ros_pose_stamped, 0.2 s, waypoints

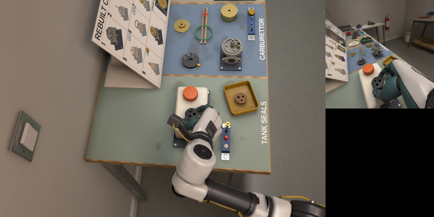R 643 -475 950, 51 -42 -75, -63 -78 1, 20, tips 15 22 124, 15 70 126, 7 45 62, -10 42 56, -22 41 51. Base. Camera 546 -106 1815, 19 -39 -90, -97 -21 -12
pose: {position: {x: 0.6429, y: -0.4751, z: 0.9497}, orientation: {x: 0.881, y: -0.311, z: 0.335, w: 0.122}}
gripper: {position: 0.0200}
thumb: {thumb_x: 0.0146, thumb_y: 0.0225, thumb_z: 0.1243}
index: {index_x: 0.0148, index_y: 0.0702, index_z: 0.1255}
middle: {middle_x: 0.0068, middle_y: 0.0447, middle_z: 0.0623}
ring: {ring_x: -0.0103, ring_y: 0.0420, ring_z: 0.0562}
little: {little_x: -0.0216, little_y: 0.0410, little_z: 0.0510}
base: {forward: 0.0000, left: 0.0000, turn_left: 0.000}

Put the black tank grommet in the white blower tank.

pose: {position: {x: 0.6428, y: -0.4749, z: 0.9490}, orientation: {x: 0.881, y: -0.310, z: 0.335, w: 0.122}}
gripper: {position: 0.0061}
thumb: {thumb_x: 0.0146, thumb_y: 0.0235, thumb_z: 0.1243}
index: {index_x: 0.0148, index_y: 0.0692, index_z: 0.1255}
middle: {middle_x: 0.0068, middle_y: 0.0448, middle_z: 0.0622}
ring: {ring_x: -0.0105, ring_y: 0.0423, ring_z: 0.0560}
little: {little_x: -0.0211, little_y: 0.0410, little_z: 0.0509}
base: {forward: 0.0001, left: 0.0000, turn_left: 0.000}
